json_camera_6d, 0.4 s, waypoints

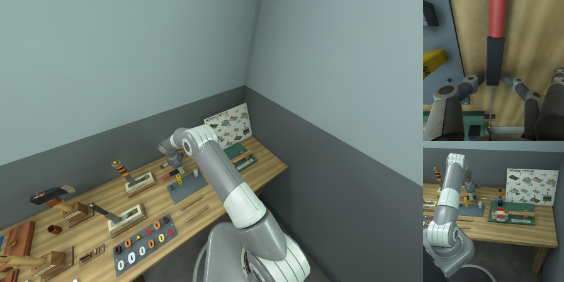R -229 200 1031, 9 60 80, -55 -64 54, 39, tips 0 -33 176, 30 123 158, 0 30 178, -30 125 157. Base. Camera 917, 0 -68 -73
{"arm": {"position": [-0.229, 0.200, 1.031], "rotation": [-0.833, 0.484, -0.269, -0.546, -0.640, 0.541], "gripper": 0.039, "thumb": [0.000, -0.033, 0.176], "index": [0.030, 0.123, 0.158], "middle": [0.000, 0.030, 0.178], "ring": [-0.030, 0.125, 0.157]}, "base": [0.000, 0.000, 0.000]}

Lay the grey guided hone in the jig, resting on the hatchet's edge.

{"arm": {"position": [-0.229, 0.200, 1.031], "rotation": [-0.833, 0.484, -0.269, -0.546, -0.640, 0.541], "gripper": 0.026, "thumb": [0.000, -0.026, 0.176], "index": [0.030, 0.125, 0.157], "middle": [0.000, 0.022, 0.178], "ring": [-0.030, 0.125, 0.157]}, "base": [0.000, 0.000, 0.000]}
